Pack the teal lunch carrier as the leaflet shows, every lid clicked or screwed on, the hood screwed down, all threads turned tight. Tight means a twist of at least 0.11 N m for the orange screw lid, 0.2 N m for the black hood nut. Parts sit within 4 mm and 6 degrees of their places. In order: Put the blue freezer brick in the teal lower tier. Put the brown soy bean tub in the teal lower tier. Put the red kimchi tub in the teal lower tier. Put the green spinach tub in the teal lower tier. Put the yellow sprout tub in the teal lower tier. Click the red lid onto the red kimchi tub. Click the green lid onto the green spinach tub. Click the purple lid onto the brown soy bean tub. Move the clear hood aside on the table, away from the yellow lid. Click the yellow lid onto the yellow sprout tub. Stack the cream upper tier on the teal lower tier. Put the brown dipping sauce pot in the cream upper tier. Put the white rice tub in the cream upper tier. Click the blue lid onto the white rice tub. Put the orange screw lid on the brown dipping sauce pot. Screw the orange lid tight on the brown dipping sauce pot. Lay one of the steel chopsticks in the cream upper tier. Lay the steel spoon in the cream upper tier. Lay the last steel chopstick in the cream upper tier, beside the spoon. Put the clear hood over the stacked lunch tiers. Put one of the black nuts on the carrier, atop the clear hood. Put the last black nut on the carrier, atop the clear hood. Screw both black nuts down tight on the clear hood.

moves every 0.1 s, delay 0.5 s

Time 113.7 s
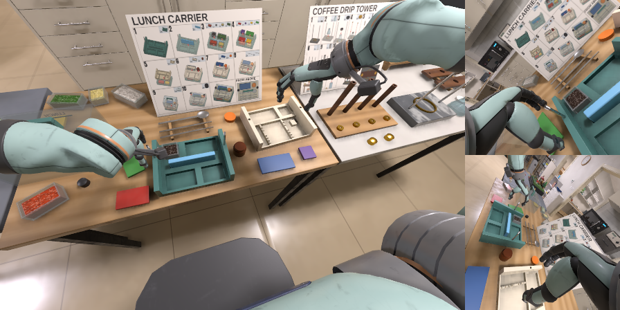C559 R542573332500600500411500545055t512505605i518573606m503573605e618519276 L444600308497600502534503406063t513499604i518423605m503423605e385535263

L457488506501494501500
L467490505501495501500
L477493503501497500500
L488496501
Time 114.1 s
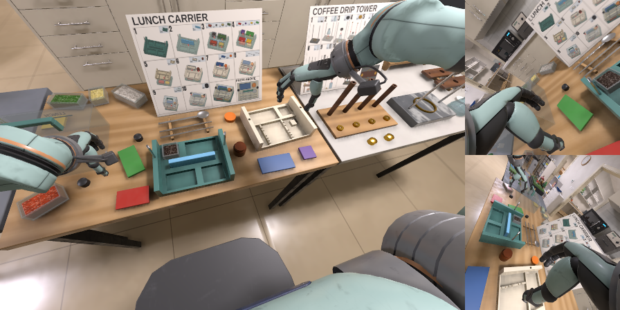C559 R542573333500600500411500545055t512505605i518573606m503573605e618519276 L423594301497600504546505411063t513499604i518423605m503423605e373529243

hold
hold
hold
hold
